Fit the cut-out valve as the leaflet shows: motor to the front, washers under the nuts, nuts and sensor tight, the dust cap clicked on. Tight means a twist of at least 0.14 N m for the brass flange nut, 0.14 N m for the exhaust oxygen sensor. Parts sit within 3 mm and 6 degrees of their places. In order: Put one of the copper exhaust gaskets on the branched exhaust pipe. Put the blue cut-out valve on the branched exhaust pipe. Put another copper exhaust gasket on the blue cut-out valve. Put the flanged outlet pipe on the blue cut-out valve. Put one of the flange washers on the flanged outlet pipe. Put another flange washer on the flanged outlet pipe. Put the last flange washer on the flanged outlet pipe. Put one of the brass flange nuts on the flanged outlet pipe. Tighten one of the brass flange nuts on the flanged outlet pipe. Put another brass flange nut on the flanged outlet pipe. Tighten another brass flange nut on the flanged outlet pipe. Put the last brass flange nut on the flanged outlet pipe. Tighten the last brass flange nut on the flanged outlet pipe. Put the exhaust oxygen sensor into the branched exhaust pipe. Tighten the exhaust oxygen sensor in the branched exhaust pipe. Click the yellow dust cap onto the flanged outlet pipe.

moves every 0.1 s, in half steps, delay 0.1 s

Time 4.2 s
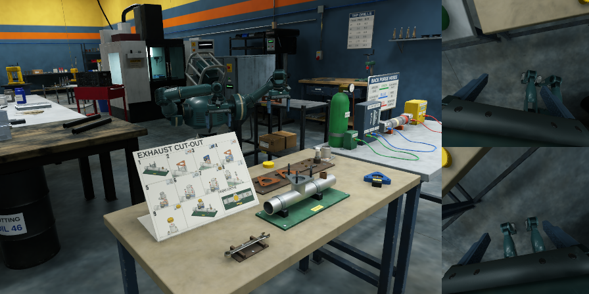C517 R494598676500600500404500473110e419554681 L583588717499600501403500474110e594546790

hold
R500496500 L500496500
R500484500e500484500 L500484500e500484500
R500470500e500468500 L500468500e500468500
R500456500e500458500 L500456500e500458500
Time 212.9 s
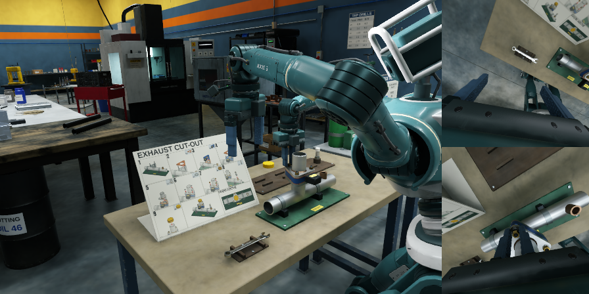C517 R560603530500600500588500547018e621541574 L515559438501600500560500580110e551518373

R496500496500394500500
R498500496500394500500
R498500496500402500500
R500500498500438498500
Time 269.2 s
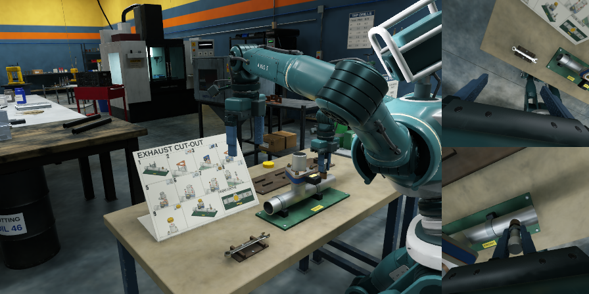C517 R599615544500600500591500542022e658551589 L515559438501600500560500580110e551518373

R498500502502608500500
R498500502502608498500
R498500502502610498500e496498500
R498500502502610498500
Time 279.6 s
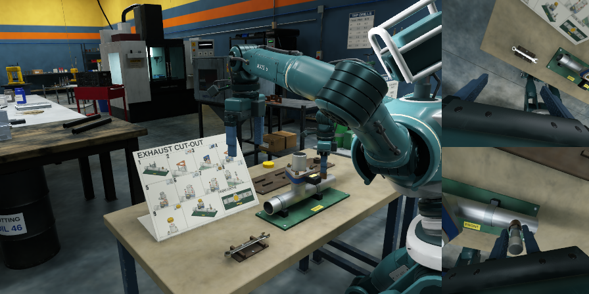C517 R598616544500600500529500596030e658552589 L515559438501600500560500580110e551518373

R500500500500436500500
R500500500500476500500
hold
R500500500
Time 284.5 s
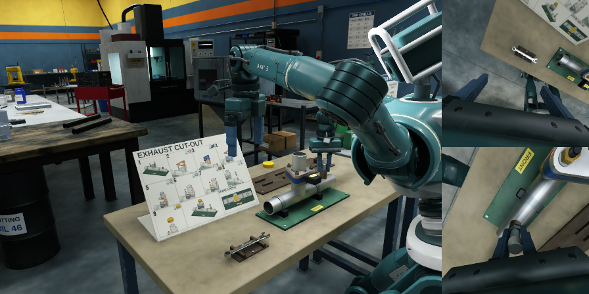C517 R598616544499600500400499503022e658550589 L515559438501600500560500580110e551518374

R500500500500510500500
hold
hold
R500500500500502500510
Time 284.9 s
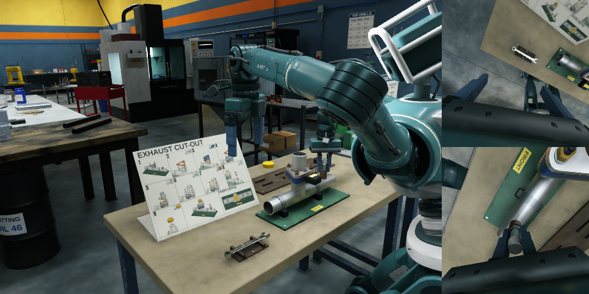C517 R598616544499600500400499507022e659550589 L515559438501600500560500580110e551518374

R500500500500502500509
hold
hold
hold
hold
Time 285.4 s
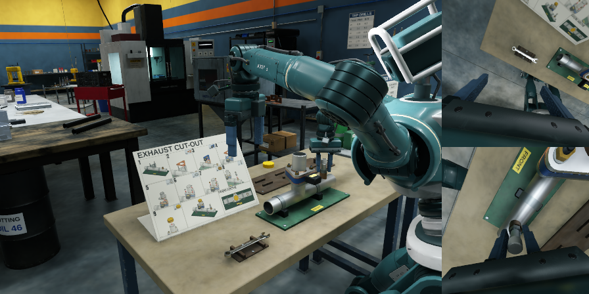C517 R598616544499600500400499508031e659550589 L515559438501600500560500580110e551518374

R500484500
R500462500
R500438500
R498424504
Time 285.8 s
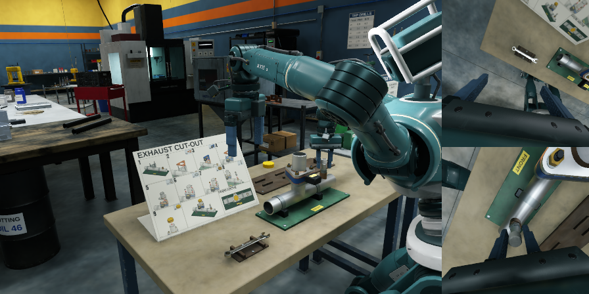C517 R598611544499600500400499508031e659549589 L515559438501600500560500580110e551518374

R487434528504494500500
R474456555506486498540
R462478579508480498540e500488498
R455492595510478500539
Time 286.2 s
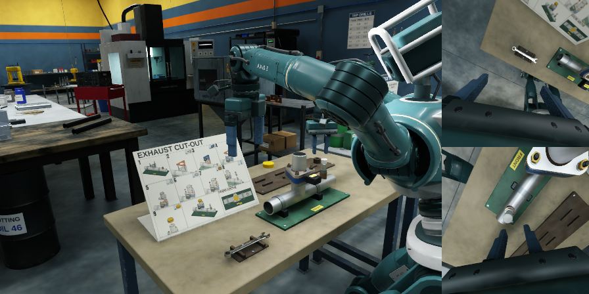C517 R595599552500600503400500501040e660544588 L515559438501600500560500580110e551518374

R453504601510478502500
R453510601510476502500
R453516601510476502500
R451518602510476502500
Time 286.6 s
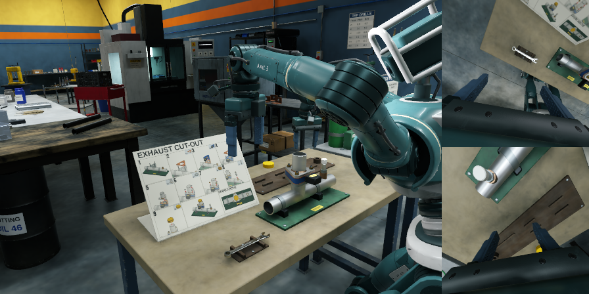C517 R585599574498600509401500484074e659545588 L515559438501600500560500580110e551518374

R451522602512478504500
R453526599512478504500
R453530597510476504500e470510497
R453534599510476506500
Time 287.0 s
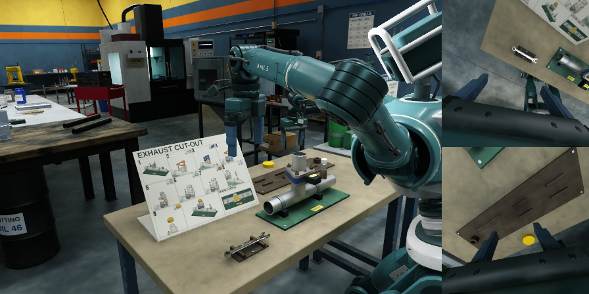C517 R575604595495599516405500468074e654548588 L515559438501600500560500580110e551518374

R453538597510476506500
R453544593510478506500
R455550589510478506500
R459558585510476506500
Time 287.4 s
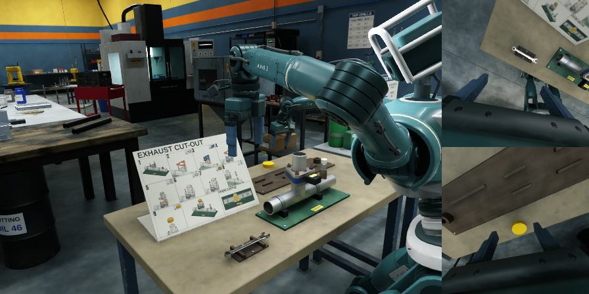C517 R565612615488597520412499453074e645552587 L515559438501600500560500580110e551518373

R464566571510478506500
R472572553510480506500
R481560531506486506500
R490542514504492504500
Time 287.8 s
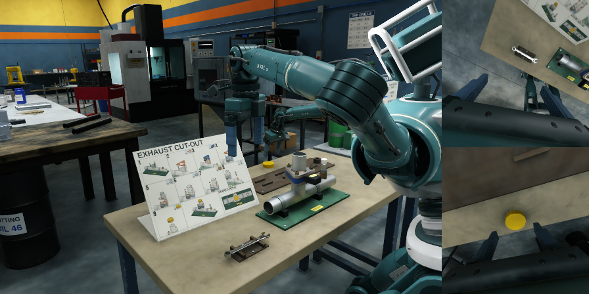C517 R558625629482595524420500440074e636561584 L515559438501600500560500580110e551518373

R496522504
hold
hold
hold
R496518504
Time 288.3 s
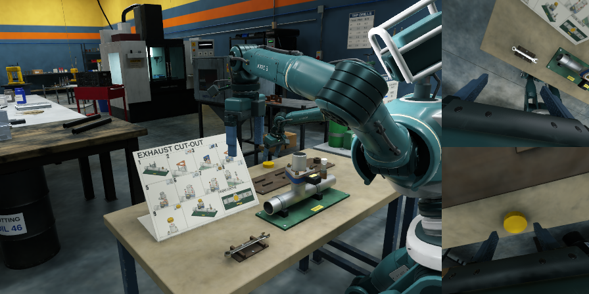C517 R557629630480595524422499438074e635564583 L515559438501600500560500580110e551518373

R494534506502500500500
R492540506502500500500
R492534508
R494528508
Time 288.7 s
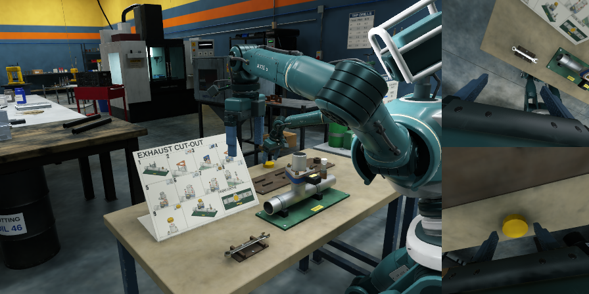C517 R556635631480595525422500438074e632567582 L515559438501600500560500580110e551518374

R496522506
R498512502
hold
hold
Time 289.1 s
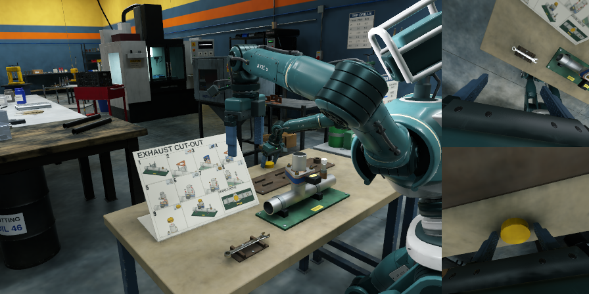C517 R555639632480595525422500438074e629571580 L515559438501600500560500580110e551518374

R500500500500500500477
hold
hold
hold
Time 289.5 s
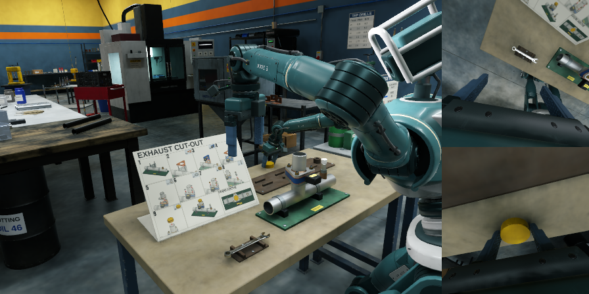C517 R555639632480595525422500438058e629571580 L515559438501600500560500580110e551518374

hold
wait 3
R502490498
R504476496
R504456492
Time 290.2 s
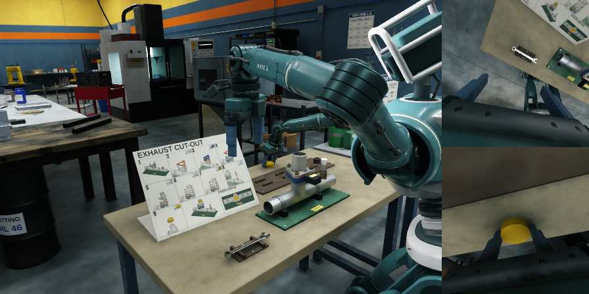C517 R555639632480595525422500438057e629570580 L515559438501600500560500580110e551518374

R502440486
R503424470
R507414452
R508416436
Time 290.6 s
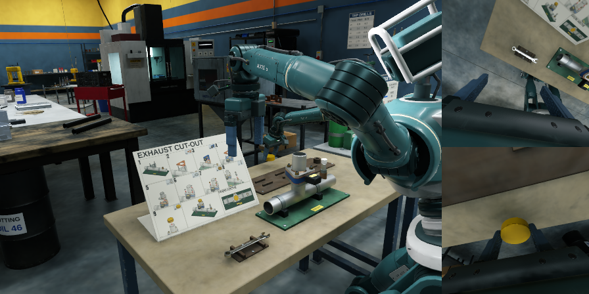C517 R556629630480595526422500438057e635563584 L515559438501600500560500580110e551518373

R508424426e532450511
R507432416e528450505
R509438412e526460503
R511446408e520470501
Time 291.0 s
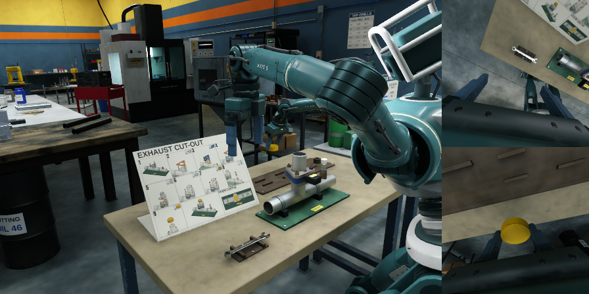C517 R558610613479594526422500438057e643552586 L515559438501600500560500580110e551518373

R509446406e510466498
R509452402e504470496
R509456400e498472494
R509460398
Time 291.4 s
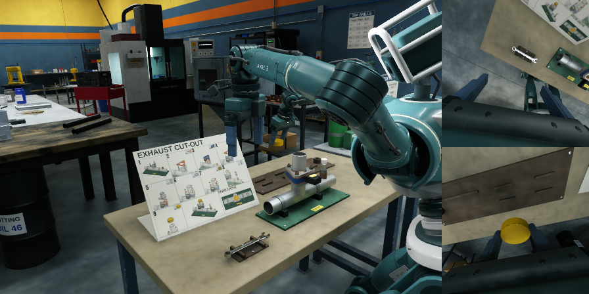C517 R560598593480594526422500438057e646545586 L515559438501600500560500580110e551518374

R509460398
R509464398
R509468396
R509470396
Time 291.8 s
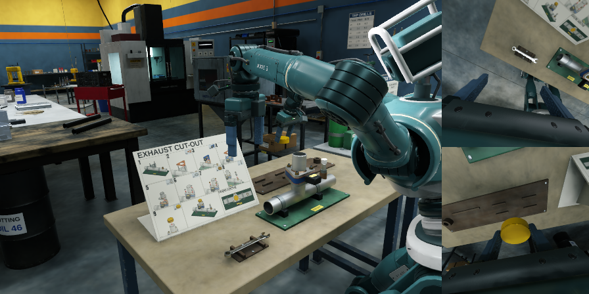C517 R562590571480595526422500438057e644539584 L515559438501600500560500580110e551518374

R511472396
R511474394
R511478394e457464465
R511482394
